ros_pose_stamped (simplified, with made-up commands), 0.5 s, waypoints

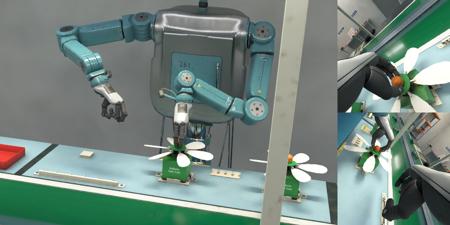R 407 -238 203, 1 0 -100, 47 88 0, 22, tips 16 21 107, 17 73 107, 7 43 74. L 371 -4 146, 0 0 -100, -97 -24 0, 25, tips 15 -27 124, 24 -66 125, 7 -68 125. Base. Camera 2046 339 810, -93 -21 -31, -24 97 5
right_pose: {position: {x: 0.4067, y: -0.2384, z: 0.2026}, orientation: {x: 0.242, y: 0.970, z: 0.002, w: 0.002}}
right_gripper: {position: 0.0220}
right_thumb: {thumb_x: 0.0163, thumb_y: 0.0210, thumb_z: 0.1068}
right_index: {index_x: 0.0166, index_y: 0.0729, index_z: 0.1073}
right_middle: {middle_x: 0.0066, middle_y: 0.0432, middle_z: 0.0743}
left_pose: {position: {x: 0.3708, y: -0.0037, z: 0.1459}, orientation: {x: 0.789, y: -0.615, z: -0.002, w: 0.000}}
left_gripper: {position: 0.0247}
left_thumb: {thumb_x: 0.0153, thumb_y: -0.0271, thumb_z: 0.1239}
left_index: {index_x: 0.0242, index_y: -0.0658, index_z: 0.1247}
left_middle: {middle_x: 0.0067, middle_y: -0.0679, middle_z: 0.1250}
base: {forward: 0.0000, left: 0.0000, turn_left: 0.000}

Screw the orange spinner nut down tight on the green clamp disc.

right_pose: {position: {x: 0.4067, y: -0.2382, z: 0.2025}, orientation: {x: 0.242, y: 0.970, z: 0.002, w: 0.002}}
right_gripper: {position: 0.0223}
right_thumb: {thumb_x: 0.0163, thumb_y: 0.0211, thumb_z: 0.1068}
right_index: {index_x: 0.0165, index_y: 0.0729, index_z: 0.1073}
right_middle: {middle_x: 0.0066, middle_y: 0.0432, middle_z: 0.0745}
left_pose: {position: {x: 0.3718, y: -0.0035, z: 0.1460}, orientation: {x: 0.578, y: -0.816, z: -0.002, w: 0.000}}
left_gripper: {position: 0.0050}
left_thumb: {thumb_x: 0.0164, thumb_y: -0.0421, thumb_z: 0.1199}
left_index: {index_x: 0.0230, index_y: -0.0597, index_z: 0.1237}
left_middle: {middle_x: 0.0057, middle_y: -0.0604, middle_z: 0.1229}
